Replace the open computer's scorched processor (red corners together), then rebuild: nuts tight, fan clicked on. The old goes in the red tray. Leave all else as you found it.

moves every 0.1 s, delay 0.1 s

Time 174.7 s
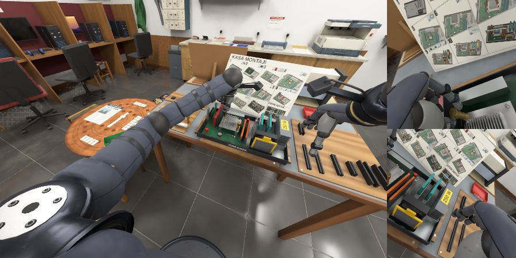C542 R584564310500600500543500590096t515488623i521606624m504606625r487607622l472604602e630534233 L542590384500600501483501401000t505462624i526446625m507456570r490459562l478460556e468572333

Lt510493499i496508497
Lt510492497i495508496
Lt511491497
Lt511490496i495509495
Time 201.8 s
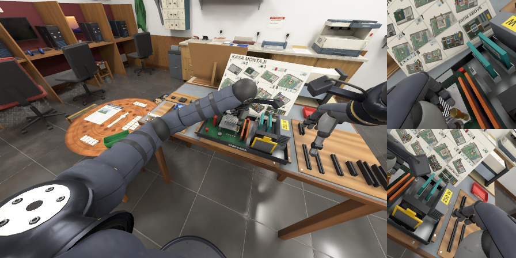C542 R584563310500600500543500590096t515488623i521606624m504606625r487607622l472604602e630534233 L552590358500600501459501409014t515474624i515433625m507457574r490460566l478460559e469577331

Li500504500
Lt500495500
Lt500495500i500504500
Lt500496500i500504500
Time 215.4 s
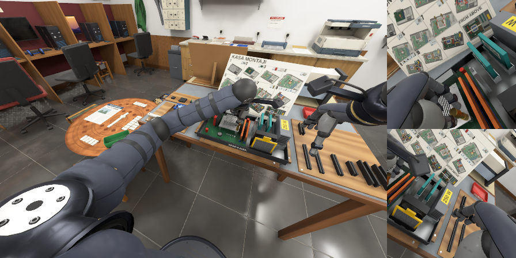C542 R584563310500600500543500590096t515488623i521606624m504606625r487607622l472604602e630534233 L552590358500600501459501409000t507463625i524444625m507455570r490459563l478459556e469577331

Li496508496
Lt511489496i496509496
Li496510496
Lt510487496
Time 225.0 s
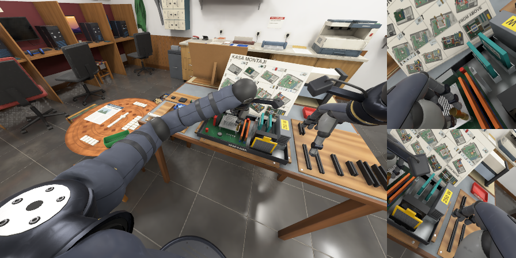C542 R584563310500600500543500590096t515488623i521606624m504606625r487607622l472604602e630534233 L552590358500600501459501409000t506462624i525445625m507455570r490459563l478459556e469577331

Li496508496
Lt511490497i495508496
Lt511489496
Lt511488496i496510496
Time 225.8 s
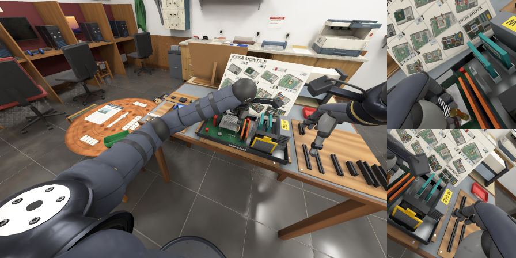C542 R584563310500600500543500590096t515488623i521606624m504606625r487607622l472604602e630534233 L552590358500600501459501409003t514466625i517441625m507455570r490459563l478459556e469577331

Lt502504499i499495500
Lt498503499i503497499
Lt491500500i508500500
Lt488496500i512504500
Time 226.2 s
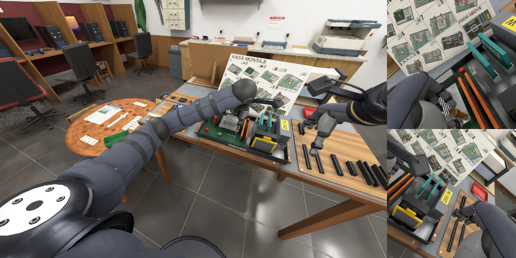C542 R584563310500600500543500590096t515488623i521606624m504606625r487607622l472604602e630534233 L552590358500600500459501409009t514470624i517436625m507455570r490459563l478459556e469577331

Lt488493500i510506500
Lt496492500i504507499
Lt504490499i497510498
Lt510488498i494512497
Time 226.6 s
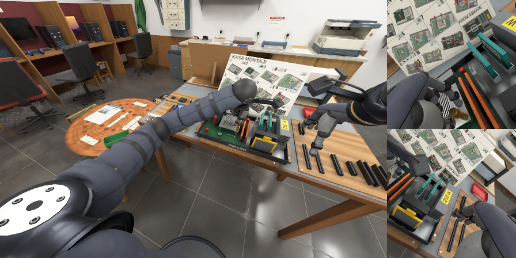C542 R584563310500600500543500590096t515488623i521606624m504606625r487607622l472604602e630534233 L552590358500600500459501409000t503463624i528443625m507455570r490459563l478459556e469577331

Lt512492499i495509498
Li496507498
Li496507497
Lt511491497
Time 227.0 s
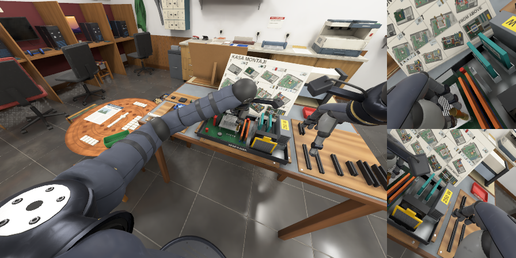C542 R584563310500600500543500590096t515488623i521606624m504606625r487607622l472604602e630534233 L552590358500600501459501409000t506463625i524445626m507455570r490459563l478459556e469577331

Li496508496
Lt511489496i496509496
Lt511489496i496510496
Lt510487496i497510496
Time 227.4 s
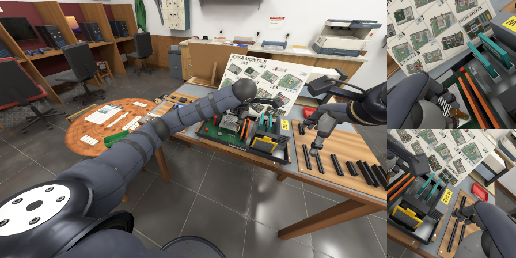C542 R584563310500600500543500590096t515488623i521606624m504606625r487607622l472604602e630534233 L552590358500600501459501409001t510465625i520442626m507455570r490459563l478459556e469577331

hold
Lt505487496
Lt504492497i500506497
Lt503501499i499498499
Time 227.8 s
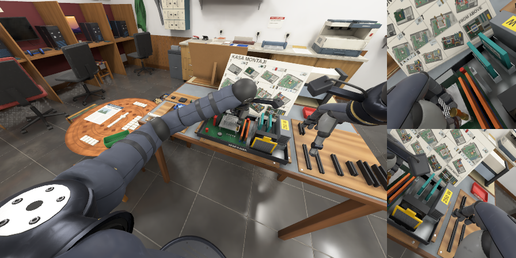C542 R584563310500600500543500590096t515488623i521606624m504606625r487607622l472604602e630534233 L552590358500600501459501409003t513466625i517441626m507455570r490459563l478459556e469577331

Lt503504500i498494500
Li499495500
hold
Lt500501500i501499500
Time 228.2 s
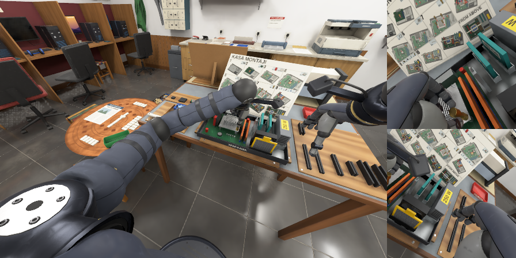C542 R584563310500600500543500590096t515488623i521606624m504606625r487607622l472604602e630534233 L552590358500600500459501409009t516470625i515436625m507455570r490459563l478459556e469577331

hold
Li499500500
Lt499501500i499500500m500500502r500500502l500501501
Lm499500502l501502503
Lt499498500m499501504r500501503
Lt500495500i500504500l501501502
hold
Lt500495500m500500501
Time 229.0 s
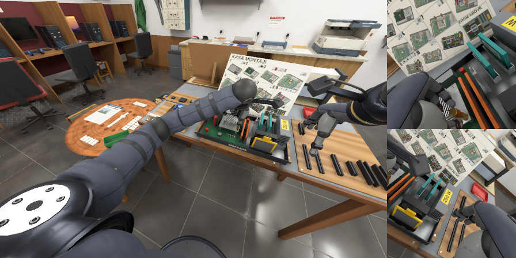C542 R584563310500600500543500590096t515488623i521606624m504606625r487607622l472604602e630534233 L552590358500600500459501409008t515469624i515436625m506456573r490460566l479461559e469577331

Lt500500499i501504501
hold
Lt500496499i500502499
Lt501490498i501505497m500500498r500500499l500500499
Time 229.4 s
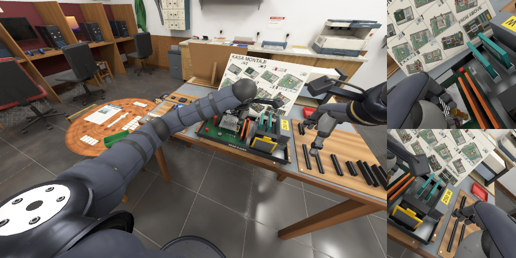C542 R584563310500600500543500590096t515488623i521606624m504606625r487607622l472604602e630534233 L552590358500600501459501409005t515468624i516439626m506456574r490460566l479461559e469577331

Lt501486497i501509496m500500497r500500497l500500497
Ll501500497
Li501510497m500500497r500500497
Lm500500497r500500497l501499497
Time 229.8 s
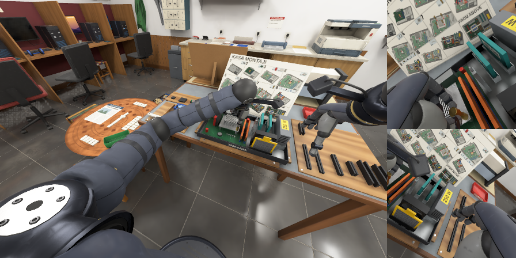C542 R584563310500600500543500590096t515488623i521606624m504606625r487607622l472604602e630534233 L552590358500600500459500409002t515466624i516440625m506456572r490460564l479461557e469577331

Lm500500497
Lm500500497r500500497
Lm500500497r500500497l500500498
hold
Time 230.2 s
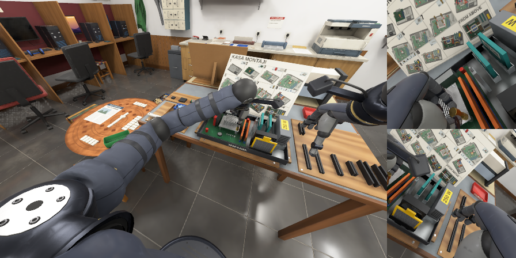C542 R584563310500600500543500590096t515488623i521606624m504606625r487607622l472604602e630534233 L552590358500600500459500409003t515466624i516440625m506456568r490460560l479460554e469577331

Lm500500497r500499497l500500498
hold
hold
Lm500499498r499499499l500499499
hold
hold
Lm500500499r500498499l500499500
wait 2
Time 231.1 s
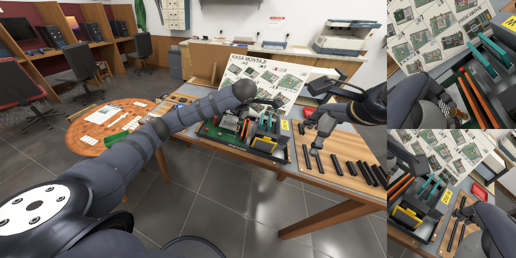C542 R584563310500600500543500590096t515488623i521606624m504606625r487607622l472604602e630534233 L552590358500600500459500409003t515466624i516440625m506455563r490457556l478458551e469577331

Lt501491497i501509497m500500501r500501501
Lt500502500i500498500m500500502r500501502l500501501
Lt499505500i500495500m500500503r500501503l500501502
Lt496504500i504496500m500500503l501501502
Lt491500500i508499500m500500503r500501502l501500502
Lt488495500i511504500r500501502l501500502
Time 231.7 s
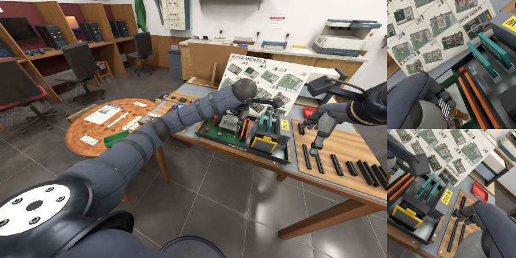C542 R584563310500600500543500590096t515488623i521606624m504606625r487607622l472604602e630534233 L552590358500600500459501409009t514470625i516436625m506455566r490458559l478459553e469577331

Lt490494500i509506500m500500502
Lt497492500i503507500
Lt505490499i497510498r500500501l500500501
Lt510487498i494512496m500500501
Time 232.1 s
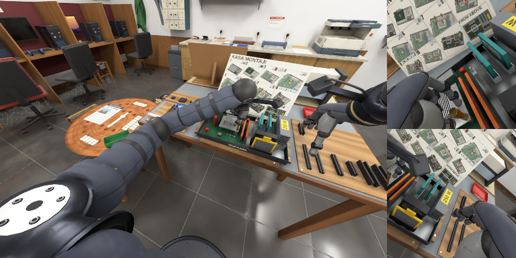C542 R584563310500600500543500590096t515488623i521606624m504606625r487607622l472604602e630534233 L552590358500600500459501409001t502464625i528441625m506455568r490459560l479459555e469577331

Lt512492499i496508497
Lr500500501
Li497507497
Lt511492498i496508497
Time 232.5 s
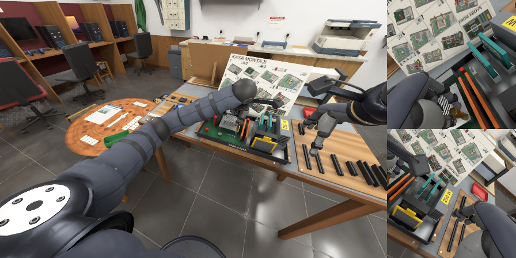C542 R584563310500600500543500590096t515488623i521606624m504606625r487607622l472604602e630534233 L552590358500600501459501409000t506462625i524445625m506455569r490459561l478459555e469577331

Lt511491497i495508496m500500501l500500501
Lt511490496
Lt511489496i496510496
Lt511487496
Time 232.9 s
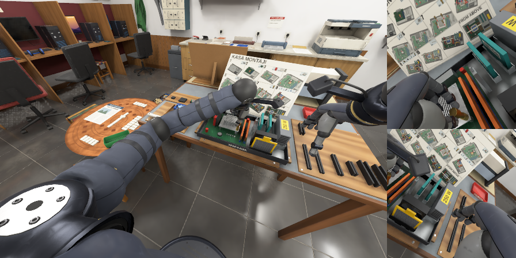C542 R584563310500600500543500590096t515488623i521606624m504606625r487607622l472604602e630534233 L552590358500600500459501409001t508465625i520442625m506455570r490459562l478459556e469577331

hold
Lt505500500i499499500
Lt503503499i499496500
Lt502504499i499495500
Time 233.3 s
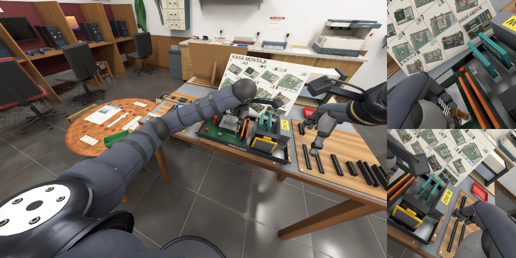C542 R584563310500600500543500590096t515488623i521606624m504606625r487607622l472604602e630534233 L552590358500600501459501409003t514466625i516440625m506455570r490459562l478459556e469577331

Lt499503500i501496500
Lt493501500i506499500
Lt488497500i510503500
Lt488494500i511506500
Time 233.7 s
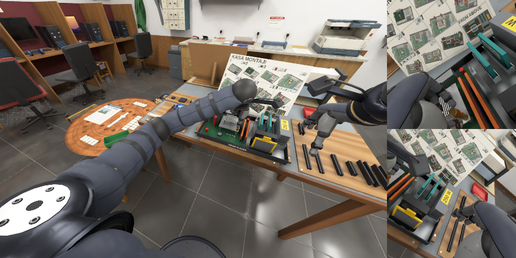C542 R584563310500600500543500590096t515488623i521606624m504606625r487607622l472604602e630534233 L552590358500600500459501409010t513470625i517436625m506455570r490459562l478459556e469577331

Lt494492500i507507500
Lt502490499i500508498
Lt509488498i495511496
Lt510488498i494512496
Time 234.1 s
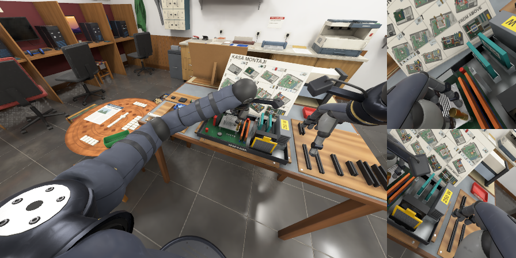C542 R584563310500600500543500590096t515488623i521606624m504606625r487607622l472604602e630534233 L552590358500600500459501409000t503463625i528443625m506455570r490459562l478459556e469577331

Lt511493499i496507498
Li496507498
Lt511493498i496507497
Lt511491497i496508496
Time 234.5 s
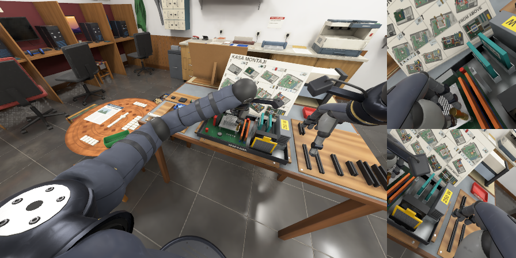C542 R584563310500600500543500590096t515488623i521606624m504606625r487607622l472604602e630534233 L552590358500600501459501409000t506462625i524445625m506455570r490459562l478459556e469577331

Li496509496
Lt511488496
Li497510496
hold
